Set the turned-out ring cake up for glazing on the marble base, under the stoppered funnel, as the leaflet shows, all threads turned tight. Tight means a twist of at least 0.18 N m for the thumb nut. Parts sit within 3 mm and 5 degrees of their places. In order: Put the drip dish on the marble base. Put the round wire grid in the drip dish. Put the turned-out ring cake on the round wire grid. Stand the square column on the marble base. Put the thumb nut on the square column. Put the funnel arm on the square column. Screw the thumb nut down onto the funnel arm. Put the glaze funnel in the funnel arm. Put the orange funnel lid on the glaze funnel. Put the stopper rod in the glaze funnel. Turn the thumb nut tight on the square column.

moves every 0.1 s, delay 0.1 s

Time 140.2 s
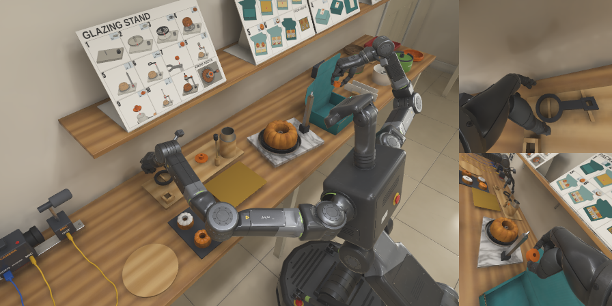C544 R614677545474597500403474500014t515527624i515566625m506545563r489543556l478541551e695697533 L426725459508598518591501459096t515510623i524396625m506396625r490460566l479461560e491695377

L502507501
L503516502501500500500
L503525503
Rt501524492 L502528504501500500500e499509499
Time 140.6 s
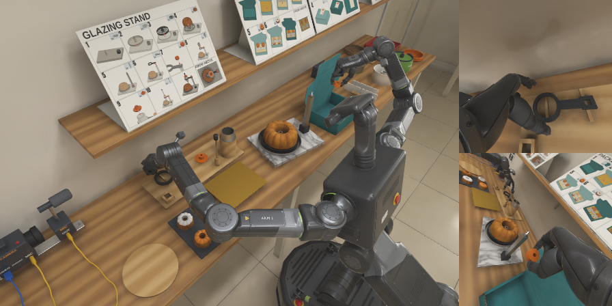C544 R614677545474597500403474500014t515527624i515566625m506545563r489543556l478541551e695697533 L427729460508598519591501458096t515510623i524396625m506396625r490460566l479461560e491697377

L503526504
L503520503
L502510501
hold
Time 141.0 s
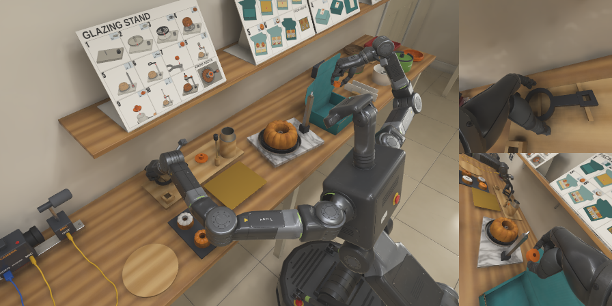C544 R614677545474597500403474500014t514527624i515566625m506545563r489543556l478541551e695697533 L428739461508598519591501459096t515510623i524396625m506396625r490460566l479461560e491700376

hold
Lt500493501i500503501m500502500
Lt500491501i500505500m500505500
Lt500492501
Lt500494500i500503499m500505500
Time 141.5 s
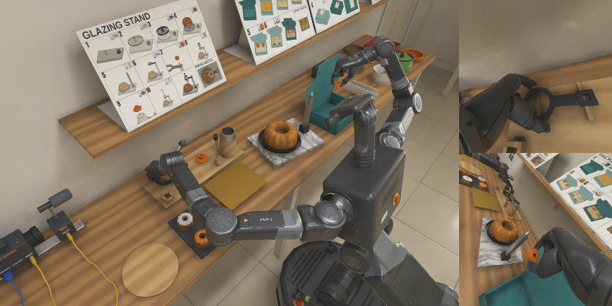C544 R614677545474597500403474500014t514527624i515566625m506545563r489543556l478541551e695697533 L428739461508598519591501459091t515504624i524399626m506398625r490460566l479461560e491700376

Lt500495500i500505500m500505500
Lt500495500i500506500m500505500
Lt500494500i500506500m500505500
Lt500499500i500501500m500505500
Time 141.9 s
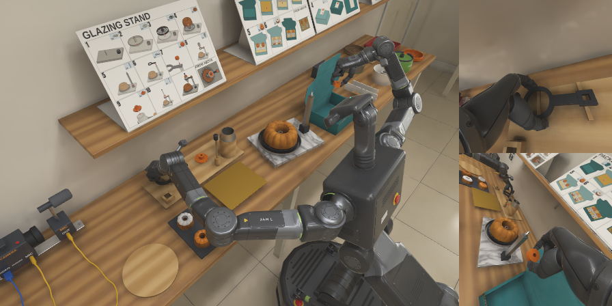C544 R614677545474597500403474500014t514527624i515566625m506545563r489543556l478541551e695697533 L428739461508598519591501459078t515498624i524405625m506404625r490460566l479461560e491700376

Lm501500500
Lt500488501i499507501m500504500r500500499l500500499
Lt501476499i499513501m500509499r500500497l500500497
Lt502467497i499517501m500515499l501500497
Lr500500497
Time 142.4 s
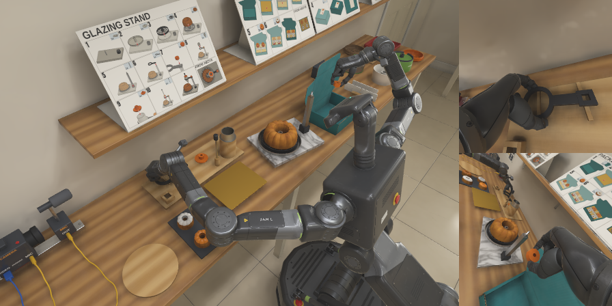C544 R614677545474597500403474500014t514527624i515566625m506545563r489543556l478541551e695697533 L428739461508598519591501459074t515496625i524407625m506407625r490460564l479461558e491700376

Li499518500m500515499r500500497l501499498
Ll500500498
Li498517500r500500497l500500498
Ll500500498
Lr500499497l500499498
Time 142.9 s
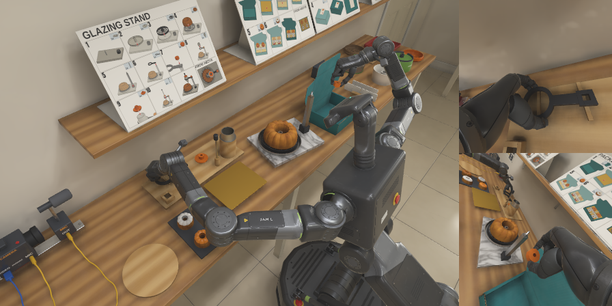C544 R614677545474597500403474500014t514527624i515566625m506545563r489543556l478541551e695697533 L428739461508598519591501459073t515496625i524408625m506407625r490460560l479460555e491700376

L501493499
L501483499r500499498l500499498
L507472496
L518466491500501500500
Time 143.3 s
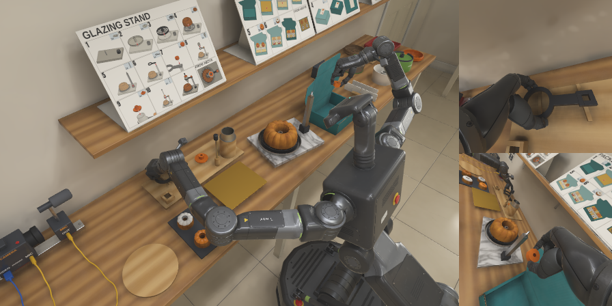C544 R614677545474597500403474500014t514527624i515566625m506545563r489543556l478541551e695697533 L428736461508598519591501459073t515496625i524408625m506407625r490459557l478459552e491700377

L532465485r499499499l500499499
Rt503524492 L543465482500502500500
L549467483500502499500e507489470
L552468487500503499500e507489475
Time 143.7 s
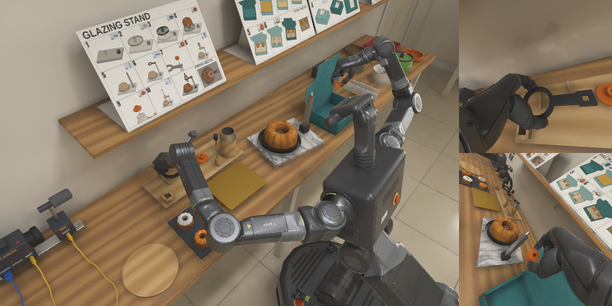C544 R614677545474597500403474500014t515526624i515566625m506545563r489543556l478541551e695697533 L441723456508598519590501457073t515496625i524408625m506407625r490458556l478458551e492696368

L553468492500503499500e506487483
L554467496500503499500
L554467500500503499500
L553468504
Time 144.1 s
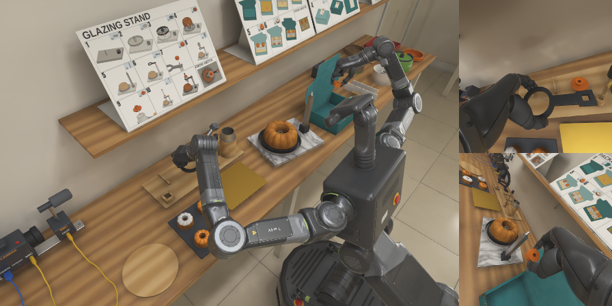C544 R614677545474597500403474500014t515526624i515566625m506545563r489543556l478541551e695697533 L461710454508598519589501454073t515496625i524408625m506407625r490458556l478458551e495691360

L553468509500503499500
L553468513499503499500
L553469515499503499500e501476521
L552469518500503500500
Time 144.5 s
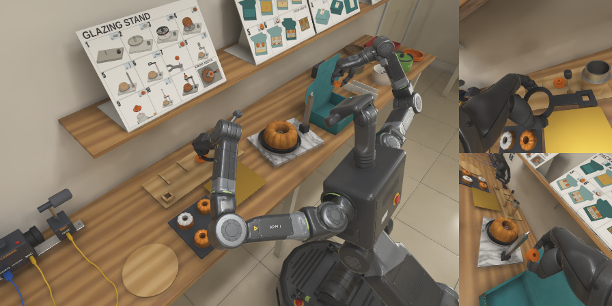C544 R614677545474597500403474500014t515526624i515566625m506545563r489543556l478541551e695697533 L481699458509598518587501451073t515496625i524408625m506407625r490458556l478458551e495686363

L551469520500503500500
L550470524500503499500
L550472526500503499500
L548474527500503500500e510471538
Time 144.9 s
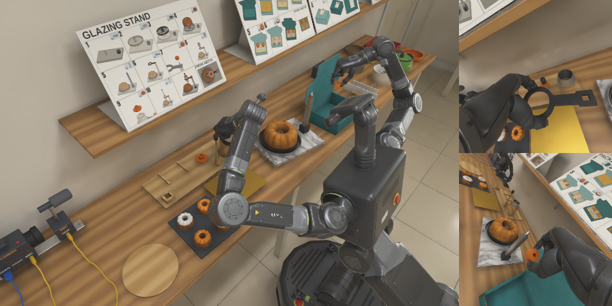C544 R614677545474597500403474500014t515526624i515566625m506545563r489543556l478541551e695697533 L501687467510598518585501448073t515496625i524408625m506407625r490458556l478458551e496676374

L549476528500503500500
L549478531500503500500
L549481533500503499500
L547484535501503499500
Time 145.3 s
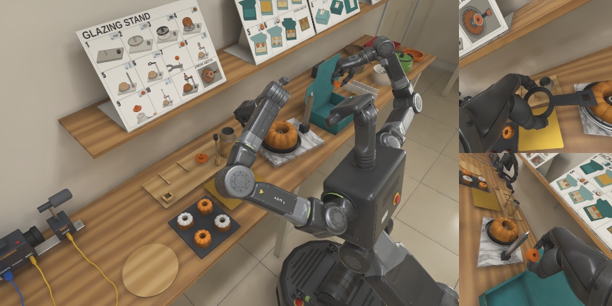C544 R614677545474597500403474500014t515526624i515566625m506545563r489543556l478541551e695697533 L520678479511598517583501445073t515496625i524408625m506407625r490458556l478458551e500665390

L546487536e525478543
L546490537501502500500
L546494539500503500500
L545498541500503500500
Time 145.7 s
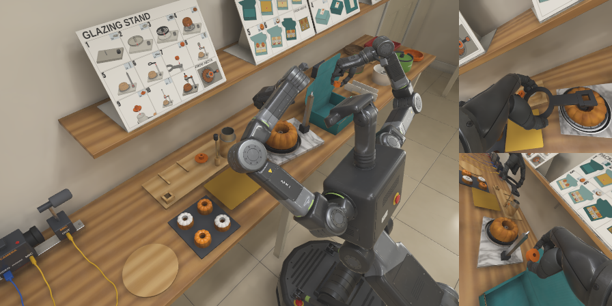C544 R614677545474597500403474500014t515526624i515566625m506545563r489543556l478541551e695697533 L538674494512598517581500442073t515496625i524408625m506407625r490458556l478458551e509656407

L542502542501502500500
L541505543501502500500e535495541
L538508542501502500500e535498539
L535510541501502500500e537496533
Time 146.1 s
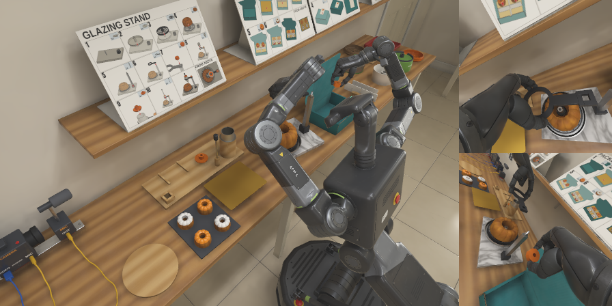C544 R614677545474597500403474500014t515526624i515566625m506545563r489543556l478541551e695697533 L554676511512598516580500439073t515496625i524408625m506407625r490458556l478458551e522653425

L529510535501502500500e536492524
L522509527e531491515
L513505517e522494510
Rt501524492i505474490 Le511497505
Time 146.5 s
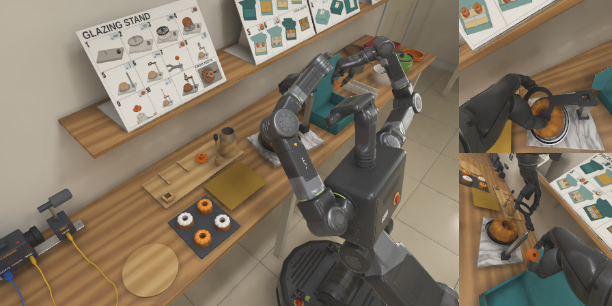C544 R614677545474597500403474500014t515526624i515566625m506545563r489543556l478541551e695697533 L565680525512598516578500438073t515496625i524408625m506407625r490458556l478458551e535651435

L501499500
hold
hold
Rt506523493
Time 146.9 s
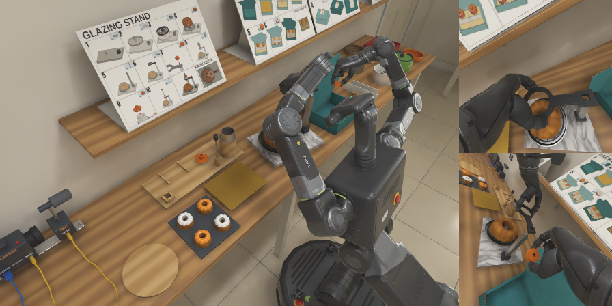C544 R614677545474597500403474500013t511527623i521565626m506545563r489543556l478541551e695697533 L565680526513598516578500438073t515496625i524408625m506407625r490458556l478458551e537650436

hold
Rt508524493 L499499498
hold
Rt508524492
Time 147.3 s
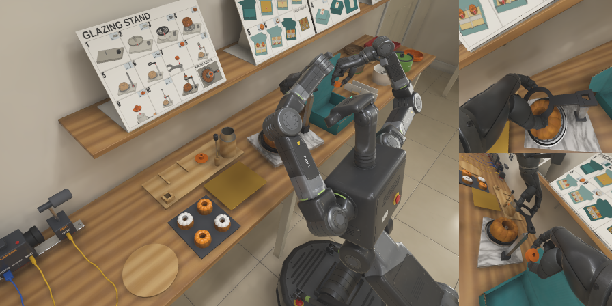C544 R614677545474597500403474500014t513527624i521565626m506545563r489543556l478541551e695697533 L565680526513598517578500438073t515496625i524408625m506407625r490458556l478458551e537650436

hold
hold
L500500498
L501502497501499499500
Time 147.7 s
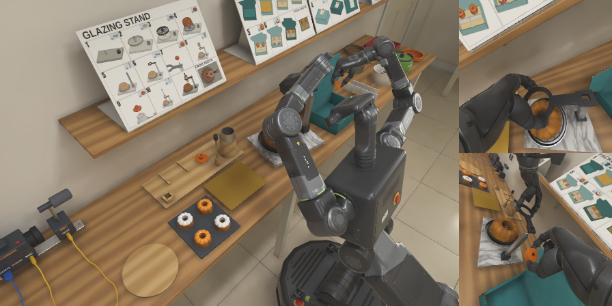C544 R614677545474597500403474500014t517526624i521565626m506545563r489543556l478541551e695697533 L565680526513598517578500438073t515496625i524408625m506407625r490458556l478458551e537650436

L501504496501498498500
L501505496501498498500
L500505497501498499500
Rt505525492 L500505498
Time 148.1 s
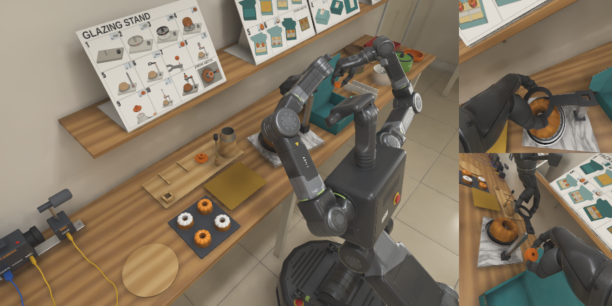C544 R614677545474597500403474500014t517526624i521565626m506545563r489543556l478541551e695697533 L566682525514597518580500439073t515496625i524408625m506407625r490458556l478458551e536651435

L500505499
L500505499
L500505498
L500505498
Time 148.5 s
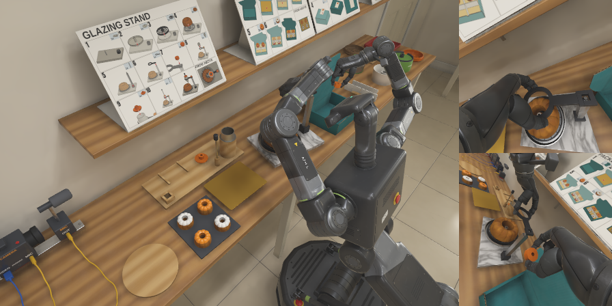C544 R614677545474597500403474500014t520526624i521565626m506545563r489543556l478541551e695697533 L566685525514597518580500440073t515496625i524408625m506407625r490458556l478458551e535651435

L500505498
L500505498
L500505498
L500505499
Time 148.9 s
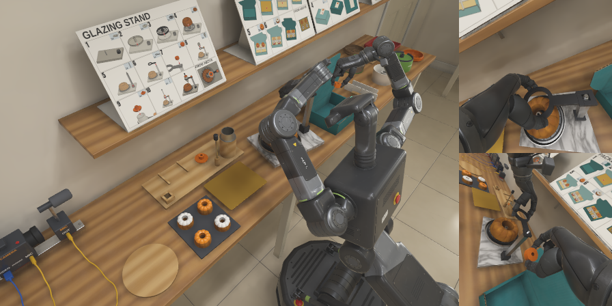C544 R614677545474597500403474500014t520526624i521565626m506545563r489543556l478541551e695697533 L566687525514597518580500440073t515496625i524408625m506407625r490458556l478458551e534652436

L500505499
hold
hold
hold
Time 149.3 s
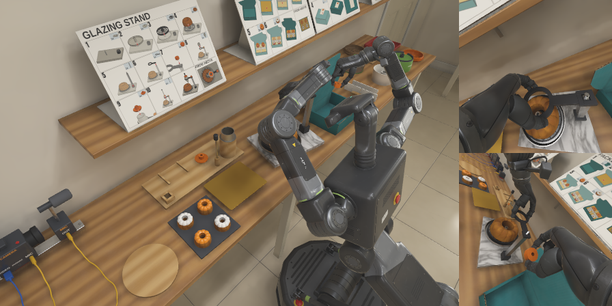C544 R614677545474597500403474500014t520526624i521565626m506545563r489543556l478541551e695697533 L566689525514597518580500440073t515496625i524408625m506407625r490458556l478458551e534653436

R490499497501500498500
R478500495502499495500
R462501493503499491500
R453501492504498488500
R450501491504498487500e455474519
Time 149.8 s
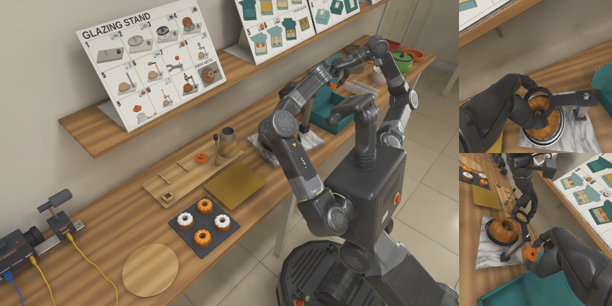C544 R607678544480598501402480499014t520526624i521565626m506545563r489543556l478541551e689694537 L566689525514597518580500440073t515496625i524408625m506407625r490458556l478458551e534653436

R455501491504499488500
R465500493504500491500
R474499494503500495500
R486499496501499498500
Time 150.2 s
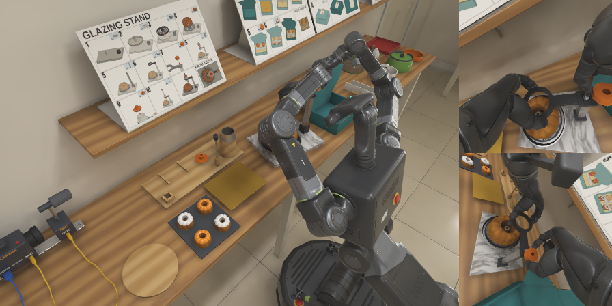C544 R590679541496600506400496496014t520526624i521565626m506545563r489543556l478541551e672684543 L565689525514597518580500440073t515496625i524408625m506407625r490458556l478458551e534653436

R495499498
R500499499500500500500
hold
hold
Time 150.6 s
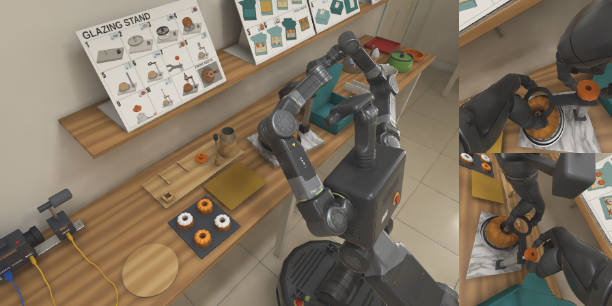C544 R587679541498600507400498496014t520526624i521565626m506545563r489543556l478541551e668683544 L566689525514597518580500440073t515496625i524408625m506407625r490458556l478458551e534653436

R500500498
R501502498501500501500
R501504498502500501500
R502505498502500501500
R501505498
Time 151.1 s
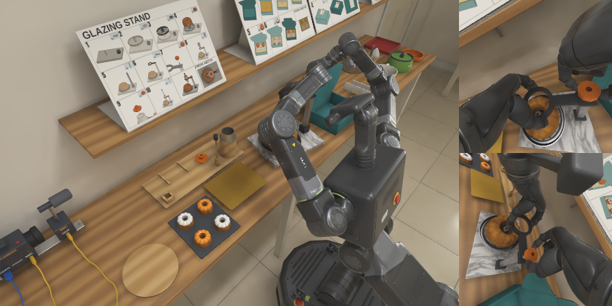C544 R587680541497600508400497496014t520526624i521565626m506545563r489543556l478541551e669684544 L566689525514597518580500440073t515496625i524408625m506407625r490458556l478458551e534653436

R500505499
R500505499
R500505498
R500504498
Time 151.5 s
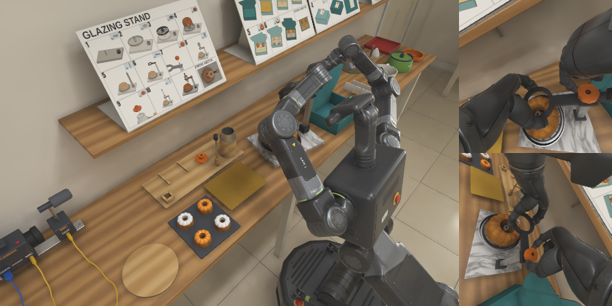C544 R587683541497600509400497496014t520526624i521565626m506545563r489543556l478541551e671685544 L566689525514597518580500440073t515496625i524408625m506407625r490458556l478458551e534653436

hold
R500499498
R500499499
hold
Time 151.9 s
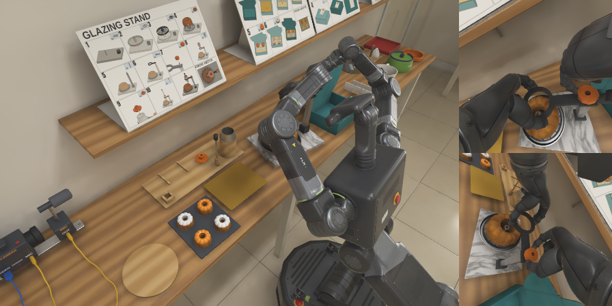C544 R587683541497600509400497496014t520526624i521565626m506545563r489543556l478541551e671686544 L566689525514597518580500440073t515496625i524408625m506407625r490458556l478458551e534653436

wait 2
Rt504525492i499474489
Rt503521494i499475490
Rt501509498i498489497
Rt499500500i500501500
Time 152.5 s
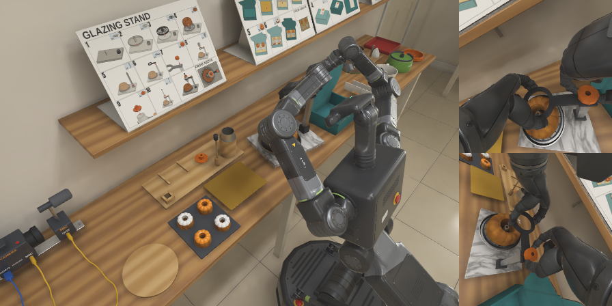C544 R587683541497600509400497496014t521526624i521565626m506545563r489543556l478541551e671686544 L566689525514597518580500440073t515496625i524408625m506407625r490458556l478458551e534653436

Rt499499500
Ri501502500
Rt500498500i501502500
R500498498t500495500i501504500m500500501r500500501
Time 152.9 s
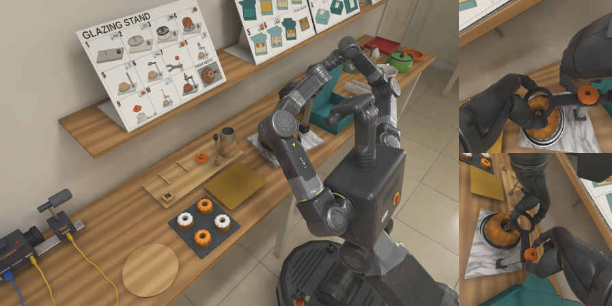C544 R587684541497600509400497496018t520524624i521568626m506545563r489543556l478541551e671686544 L566689525514597518580500440073t515496625i524408625m506407625r490458556l478458551e534653436

Rt497493500i497508500m500499505r500499502l501498503
Rt496495500i496506500m500498507r500498506l501498505 Lt503469496i499516500m499514499r500499499
Ri495504500m500498508r500499504l500499504
Rt498499500m500500506l500500502
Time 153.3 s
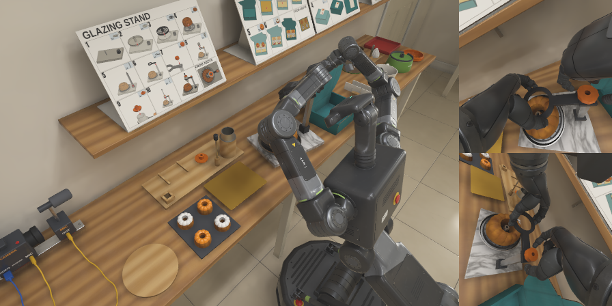C544 R587683541497600509400497496027t517518624i518575626m506543568r490541560l479539555e671686544 L566689525514597518580500440073t515495625i524408625m506407625r490457556l478458551e534653436

R501500498499500503500t498500500i497501500m500501504r501498503l500500502
R502501498497499507500r501498504
R504502497495499512500m500500501
R505503497494499514500r500500502l501500502
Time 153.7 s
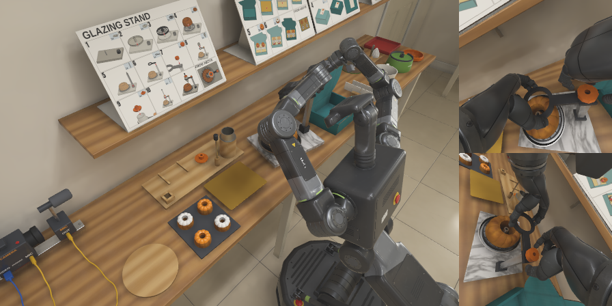C544 R587684541491599506400491495028t515517624i515576626m506544573r491539564l478539557e673687543 L566689525514597518580500440073t516495624i524407625m505407625r490457556l478458551e534653436

R505504497495500513500r499501502l501500502
R503503497496499510500
R502501497497499507500l500500501
hold
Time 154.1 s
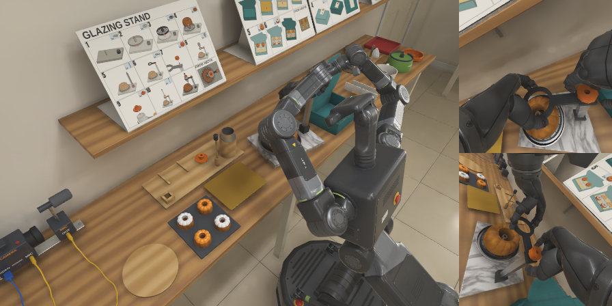C544 R588685540475597500403475496028t515517624i515576626m506543574r490540566l479539559e682693541 L566689525514597518580500440073t516495624i524407625m505407625r490457556l478458551e534653436

R500499499
hold
hold
R504498505500501499500
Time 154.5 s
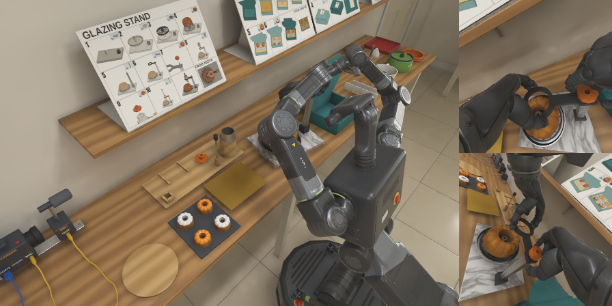C544 R588686540473596499404473496028t515517624i515576626m506543574r490540566l479539559e684694540 L566689525514597518580500440073t516495624i524407625m505407625r490457556l478458551e534653436

R508498511 Lt501470496m501514499
R512498512
R513498507
R514498501
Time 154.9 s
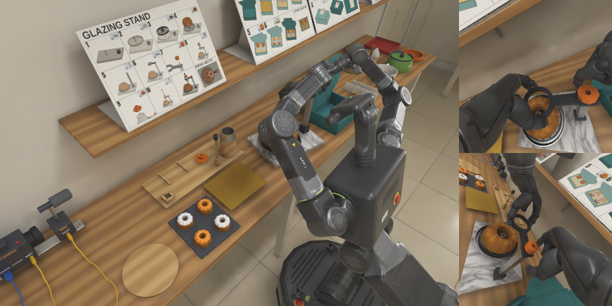C544 R591685544474597499403474496028t515517624i515577626m506543574r490540566l479539559e685695540 L566689525514597518580500440073t515496624i525408625m506407625r490457556l478458551e534653436

R514499497i500499499
R513499494
R511499492i501497499
R508499490
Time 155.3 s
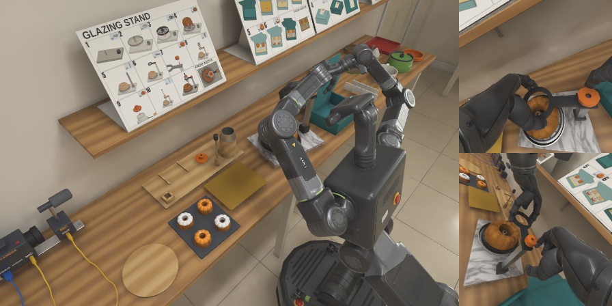C544 R596685543474597499403474497028t515517624i514578625m506543574r490540566l479539559e688696538 L566689525514597518580500440073t513496624i525408625m507407625r490457556l478458551e534653436

R505499489i501498500 Lt505469497i498515500
R502498487
R498498485i503497501 Lt508469497m499515499
R494499484i503498501
